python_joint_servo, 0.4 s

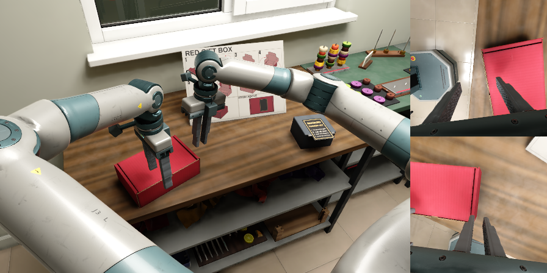R joints 82 14 -71 80 82 -99 59, 669 0 123, -1 12 -99, 10 -99 -12, 20. L joints 112 31 -117 99 -70 74 -25, 604 168 124, -7 0 -100, 99 9 -7, 80. Torso joints 616. Base. Camera 73 325 751, 64 -37 -67, -50 -86 0
right.servo_j([1.429, 0.237, -1.241, 1.396, 1.435, -1.727, 1.025])
right.gripper.move(0.020)
left.servo_j([1.952, 0.546, -2.049, 1.733, -1.222, 1.289, -0.431])
left.gripper.move(0.080)
torso.move(0.616)
base.move(0.000, 0.000, 0.000)

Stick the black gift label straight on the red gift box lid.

right.servo_j([1.427, 0.233, -1.243, 1.370, 1.433, -1.722, 1.005])
left.servo_j([1.940, 0.536, -2.049, 1.708, -1.219, 1.291, -0.446])
base.move(-0.057, 0.034, -0.043)
